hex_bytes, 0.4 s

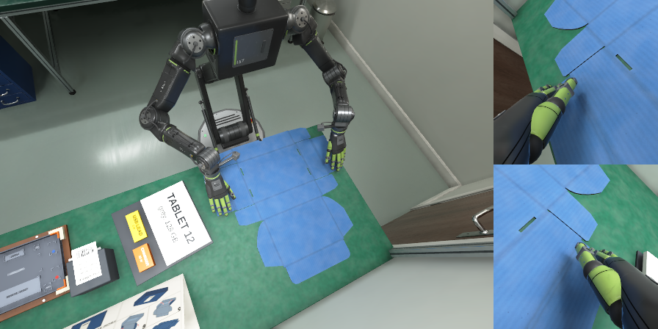R -21 929 271, -9 97 21, 40 23 -89, 30, tips 55 104 74, 27 142 99, 4 156 99, -18 145 98, -39 123 85. L 474 928 480, -10 97 21, -39 -23 89, 30, tips 56 -104 75, 27 -141 100, 5 -157 98, -18 -145 97, -39 -120 89. Base. Camera 1740, 10 92 39, 99 -10 0

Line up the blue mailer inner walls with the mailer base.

7FC5B987286880E823B268008008007FF8057E07FE7F3807800800800800800800806A048667977EB82DB6E8008008008057F27F280180E80F800800800800800800800800800
